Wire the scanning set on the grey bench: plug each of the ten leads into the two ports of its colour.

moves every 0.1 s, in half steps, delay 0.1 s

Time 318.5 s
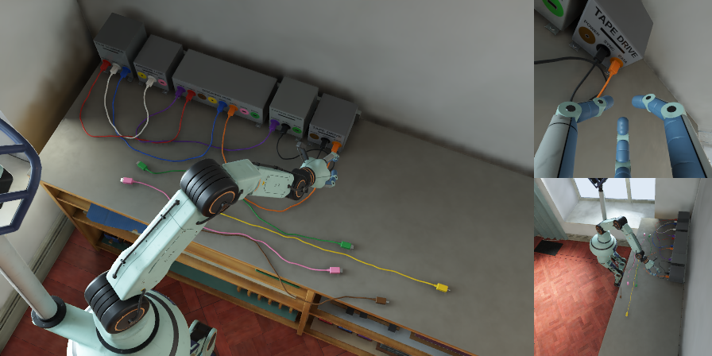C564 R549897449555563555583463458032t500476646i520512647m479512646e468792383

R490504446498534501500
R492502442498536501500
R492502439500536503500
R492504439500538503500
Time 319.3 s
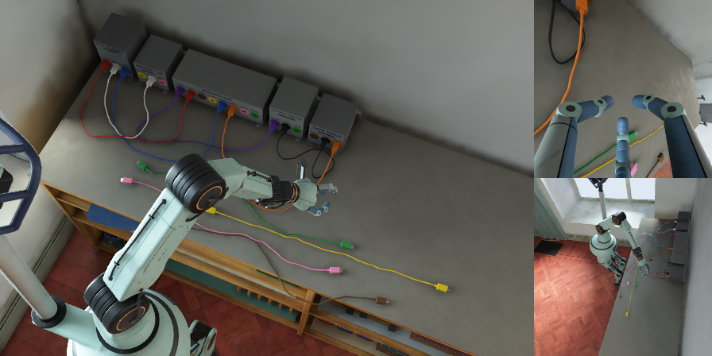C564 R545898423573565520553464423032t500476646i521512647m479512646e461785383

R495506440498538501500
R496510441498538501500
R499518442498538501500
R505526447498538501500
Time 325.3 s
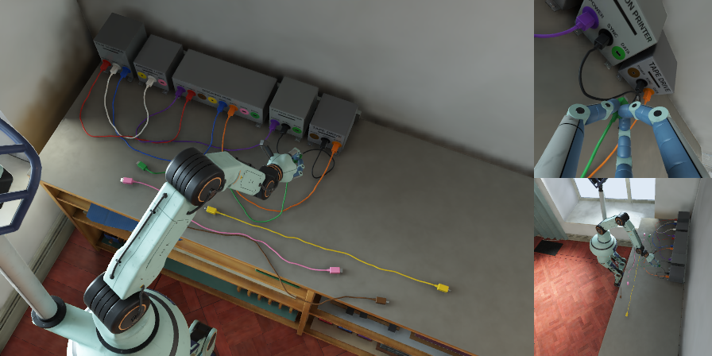C564 R522902461544560566589461476005t500486646i501501640m488510647e460790389

R489526566502472499500
R500530554502482499500
R505526537i482488484m533476470
R505518519
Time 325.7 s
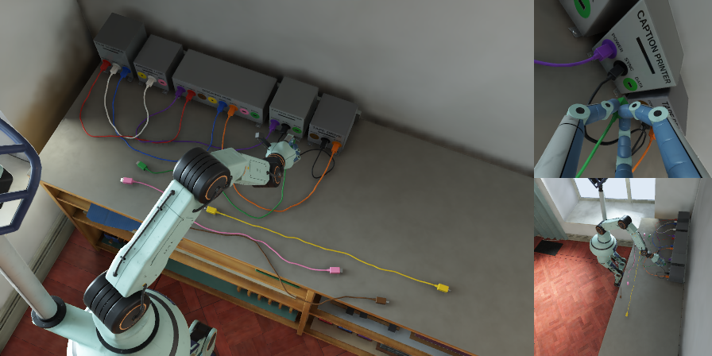C564 R519907476531559574591460494005t500486646i501501640m488510647e463799394

R504510507500498500500t499523486i487491490m528479477
R501502502t499520488i491493493m525481480
Rt500520489i487493491m525482482
hold
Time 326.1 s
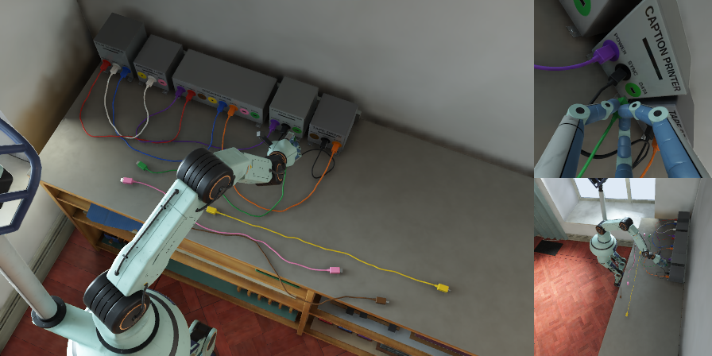C564 R519909479530559575591460496005t500486646i501501640m487510647e464802396

R500500500503502500500
R501500507507504499500
R501502514513506497500
R501502517515508496500
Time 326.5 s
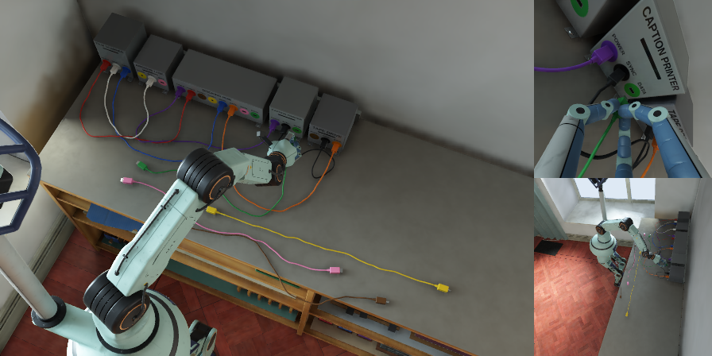C564 R520909479531557576591460493005t500486646i501501640m487511647e464803396

R504502515513508497500
R505502512
R505502509503502497500
R505500506
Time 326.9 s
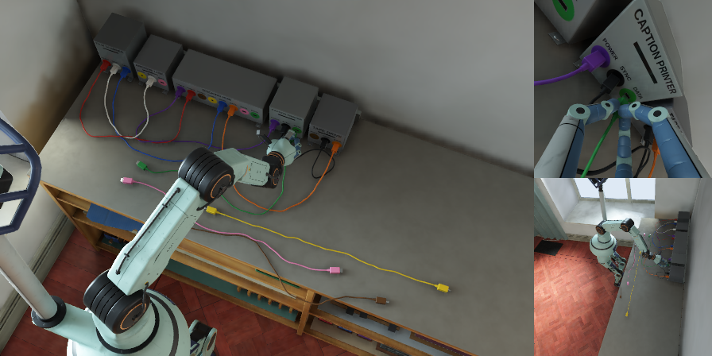C564 R520910482536550579590459486005t500486646i501501640m487511647e464806398

R504502505
R504504502
R504504502
R500500503
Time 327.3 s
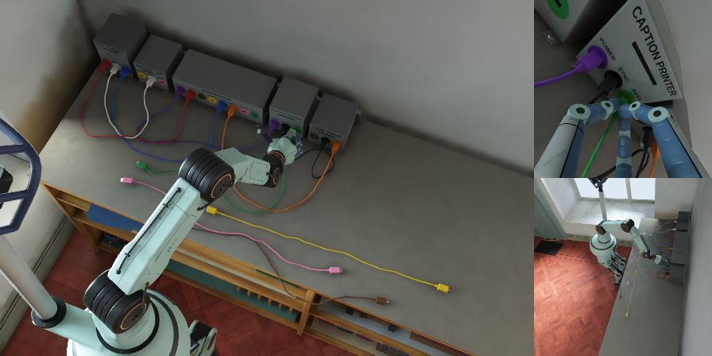C564 R521910483536549579589458485005t500486646i501501640m487510647e465807399

R498498504
R499500506
R502500506t500522488i486491489m528481479
Rt500524485i483490485m531479475
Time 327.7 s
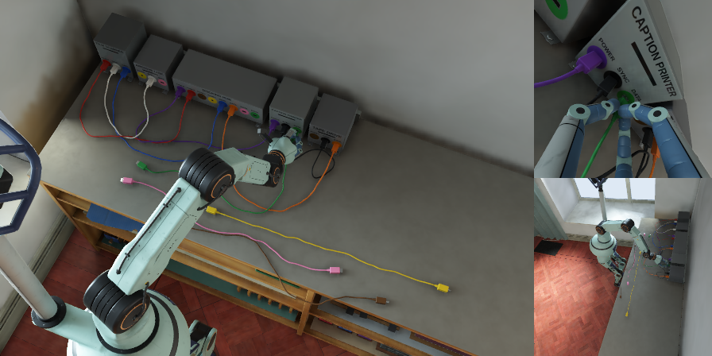C564 R521910484536549579589458485005t500486646i501501640m487510647e465807399

Rt500527482i480488482m533478471
Rt500528481i479488480m534477469
Ri479488481
R501502504
R504502507
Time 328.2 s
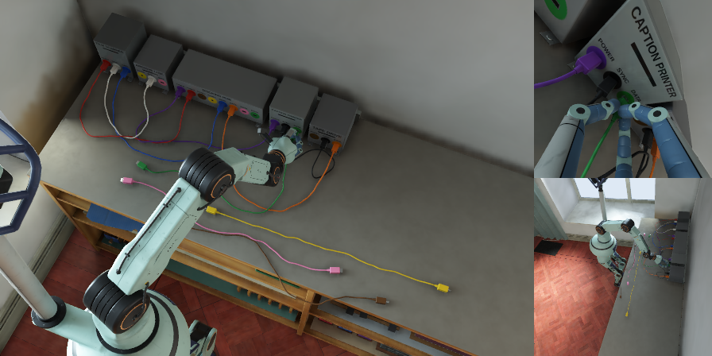C564 R522910484536549579589458485004t500487646i500501640m487510647e465807399

R505502512
R506502513
R507502515
R507502518
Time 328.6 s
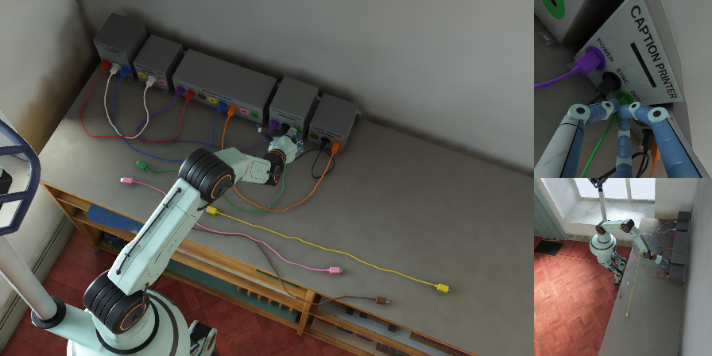C564 R522910485536549579589458485004t500487646i500500639m487510647e465808399

R508502519
R508504519
R508504519
R508504519
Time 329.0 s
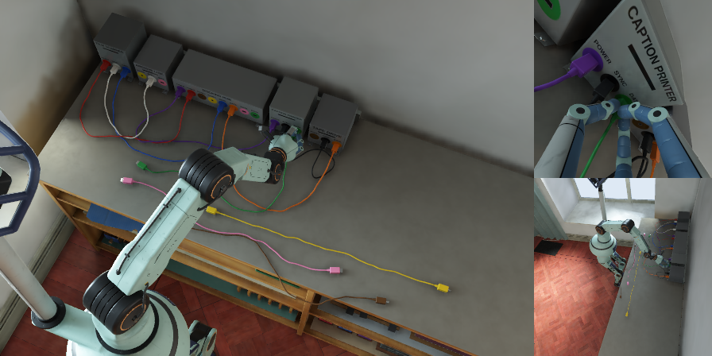C564 R522910486536549579590458485004t500487646i500500639m487510647e465809400

hold
hold
R504502507t500525485i483490486m532479474
R499500498t500513493i496497497m519487487
R499500498t500498499i512506505m502497497
